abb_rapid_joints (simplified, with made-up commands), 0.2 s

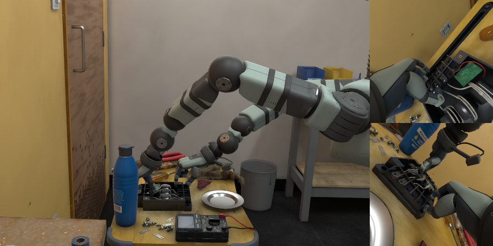R joints 88 -19 60 60 18 21 -58, 525 266 30, 22 23 -95, 64 70 32, 5, tips 13 27 103, 13 52 106, 6 38 53, -9 36 46. L joints 118 34 14 82 29 -4 -2, 564 402 23, -13 -16 -98, -78 -59 20, 30, tips 13 -10 91, 13 -68 91, 6 -36 62, -9 -34 56. Torso joints 548. Camera -260 1230 566, 61 -75 -26, -77 -63 3
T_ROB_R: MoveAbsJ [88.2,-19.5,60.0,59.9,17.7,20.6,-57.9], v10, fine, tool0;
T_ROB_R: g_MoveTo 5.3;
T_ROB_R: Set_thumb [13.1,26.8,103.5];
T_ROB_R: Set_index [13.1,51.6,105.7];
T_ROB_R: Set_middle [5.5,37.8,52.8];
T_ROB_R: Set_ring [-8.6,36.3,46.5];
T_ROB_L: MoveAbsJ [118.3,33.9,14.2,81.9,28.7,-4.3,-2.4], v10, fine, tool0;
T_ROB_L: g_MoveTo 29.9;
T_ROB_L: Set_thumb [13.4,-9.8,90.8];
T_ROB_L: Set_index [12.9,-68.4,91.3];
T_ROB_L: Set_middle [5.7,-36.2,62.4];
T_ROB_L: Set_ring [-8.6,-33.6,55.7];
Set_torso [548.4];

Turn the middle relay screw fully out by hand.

T_ROB_R: MoveAbsJ [87.3,-19.7,59.2,59.4,17.2,20.4,-58.4], v30, fine, tool0;
T_ROB_R: g_MoveTo 0.0;
T_ROB_R: Set_thumb [15.7,53.9,91.5];
T_ROB_R: Set_index [20.8,14.7,81.7];
T_ROB_R: Set_middle [5.5,37.8,52.7];
T_ROB_R: Set_ring [-8.6,36.3,46.4];
T_ROB_L: MoveAbsJ [117.5,32.8,14.9,80.7,29.0,-5.0,-1.8], v40, fine, tool0;
T_ROB_L: g_MoveTo 28.9;
T_ROB_L: Set_thumb [12.6,-10.1,90.4];
T_ROB_L: Set_index [13.2,-67.6,91.8];
T_ROB_L: Set_middle [5.6,-36.4,62.6];
T_ROB_L: Set_ring [-8.7,-33.6,55.8];
